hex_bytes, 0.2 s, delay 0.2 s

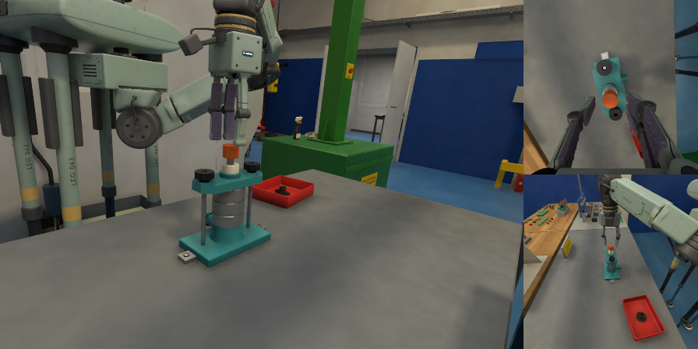R -48 65 489, 0 100 0, -55 0 83, 50. Base. Camera 273, 2 27 96, 100 -7 0

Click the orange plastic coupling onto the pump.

9758CC7C6800800800953800800800
